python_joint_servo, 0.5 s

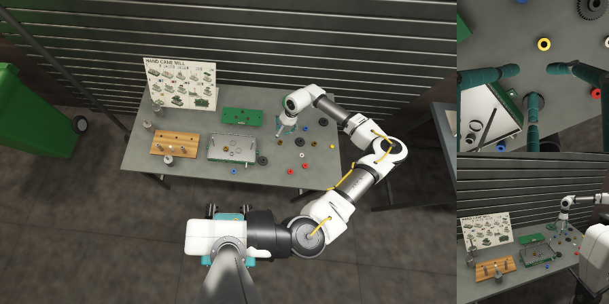R joints 91 54 -105 89 -89 76 9, 536 -272 154, -1 1 -100, -90 -44 0, 40, tips 0 -26 199, 23 13 200, -22 13 200. Torso joints 466. Base. Camera 35 -8 1145, 36 1 -93, 3 -100 0
arm.servo_j([1.596, 0.944, -1.832, 1.561, -1.553, 1.330, 0.163])
arm.gripper.move(0.040)
arm.move_thumb(0.000, -0.026, 0.199)
arm.move_index(0.023, 0.013, 0.200)
arm.move_middle(-0.022, 0.013, 0.200)
torso.move(0.466)
base.move(0.000, 0.000, 0.000)

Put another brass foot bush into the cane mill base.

arm.servo_j([1.438, 0.931, -1.853, 1.434, -1.605, 1.169, 0.072])
arm.move_thumb(0.000, -0.025, 0.199)
